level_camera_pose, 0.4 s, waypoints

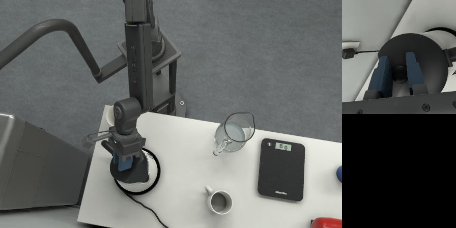R -142 863 101, -15 74 -65, -55 49 68, 23. Camera 1140, 0 96 28, 100 0 0
R464716275485574435445549568023

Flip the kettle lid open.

R460713279497561421459571557013
